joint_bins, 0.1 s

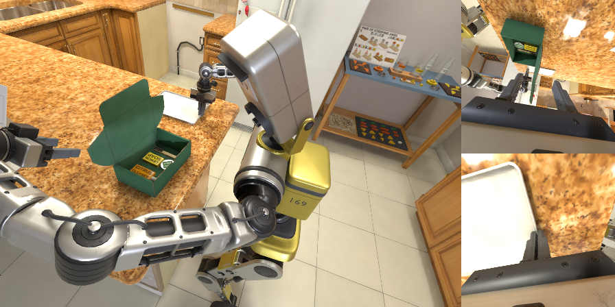R joints 115 78 -120 101 -79 81 -67, 399 -393 20, 0 14 -99, -100 4 0, 2. L joints 114 41 -105 53 -27 94 -78, 529 208 251, -9 -76 -65, 99 -12 0, 60. Torso joints 392. Base. Camera 77 496 677, 11 -71 -69, -95 -28 13

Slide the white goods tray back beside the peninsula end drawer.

131 119 121 117 134 124 123 1 127 128 128 137 128 119 132 139 128 128 128 128
